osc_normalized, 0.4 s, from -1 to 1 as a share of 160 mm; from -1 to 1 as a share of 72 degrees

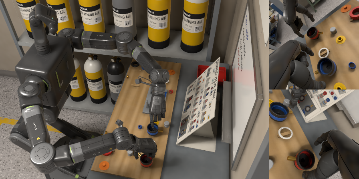R 568 -282 920, 0 0 -100, 83 55 0, 50, tips 15 2 124, 15 91 125, 6 44 74, -10 40 66, -21 39 59. L 570 -90 941, 0 1 -100, -6 100 1, 50, tips 15 -2 124, 15 -91 125, 6 -43 74, -9 -40 66, -21 -39 60. Base. Camera 735 -979 2049, -19 68 -70, 97 23 -5

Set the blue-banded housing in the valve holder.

[0.002, -0.010, -0.008, 0.000, 0.000, 0.000, -0.04, 0.000, 0.000, 0.000, 0.000, 0.000, 0.000, 0.000, 0.000, 0.000, 0.000, 0.000, 0.000, 0.000, 0.000, 0.000, -0.011, -0.049, -0.107, -0.004, -0.005, -0.031, -0.04, 0.000, 0.000, 0.000, 0.000, 0.000, 0.000, 0.000, 0.000, 0.000, 0.000, 0.000, 0.000, 0.000, 0.000, 0.000, 0.000, 0.000, 0.000]
